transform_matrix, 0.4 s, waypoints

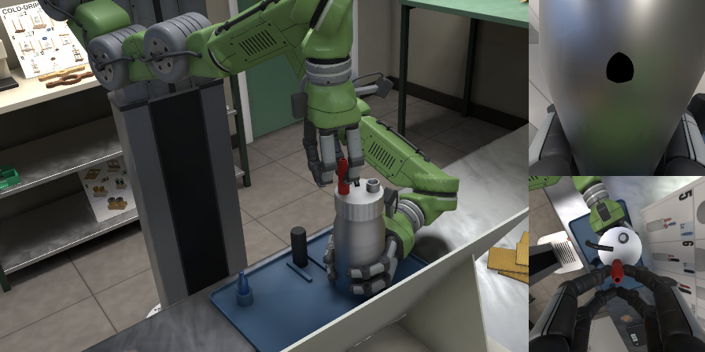R 619 4 221, 0 0 -100, 97 -22 0, 10, tips 18 -12 146, 18 14 146, -18 5 145, -18 -6 145. L 642 2 49, 22 -97 -13, -98 -22 1, 30, tips 18 26 143, 18 -21 143, -18 -21 143, -18 21 143. Base. Camera 1205 -391 638, -78 38 -50, 48 87 -9
right matrix: 0.223 0.975 0.000 0.619 0.975 -0.223 -0.002 0.004 -0.002 0.000 -1.000 0.221; gripper: 0.010; thumb: 0.018 -0.012 0.146; index: 0.018 0.014 0.146; middle: -0.018 0.005 0.145; ring: -0.018 -0.006 0.145
left matrix: 0.037 -0.976 0.216 0.642 -0.126 -0.219 -0.967 0.002 0.991 0.009 -0.131 0.049; gripper: 0.030; thumb: 0.018 0.026 0.143; index: 0.018 -0.021 0.143; middle: -0.018 -0.021 0.143; ring: -0.018 0.021 0.143
base: 0.000 0.000 0.000

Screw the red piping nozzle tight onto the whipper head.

right matrix: 0.475 0.880 -0.002 0.614 0.880 -0.475 -0.001 0.006 -0.002 -0.001 -1.000 0.221; gripper: 0.000; thumb: 0.018 -0.013 0.146; index: 0.018 0.015 0.146; middle: -0.018 0.006 0.145; ring: -0.018 -0.007 0.145
left matrix: 0.034 -0.975 0.219 0.642 -0.131 -0.221 -0.966 0.001 0.991 0.004 -0.135 0.049; gripper: 0.016; thumb: 0.018 0.001 0.134; index: 0.020 0.000 0.139; middle: -0.016 0.009 0.131; ring: -0.016 -0.008 0.132
